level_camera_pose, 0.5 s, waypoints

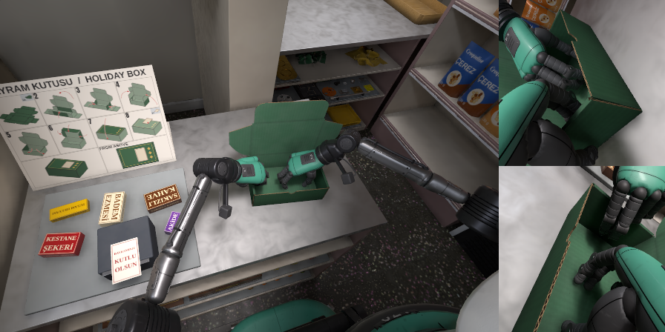R 182 680 421, 0 100 1, -100 0 -4, 46, tips 15 16 124, 24 76 125, 6 77 125, -10 40 66, -21 39 60. L 41 657 410, -1 92 38, -98 6 -17, 24, tips 14 -27 124, 23 -66 125, 6 -65 125, -10 -41 57, -22 -42 52. Base. Camera 696, 4 81 58, 100 -5 0
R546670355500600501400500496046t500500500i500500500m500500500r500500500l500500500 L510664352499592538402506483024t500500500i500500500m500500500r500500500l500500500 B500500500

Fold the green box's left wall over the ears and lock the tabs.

R546669355500600500400500496040t501506500i499500501r500501499 L501646350497597524410508458073t500524500i501475500m500474500r500501508l501502506
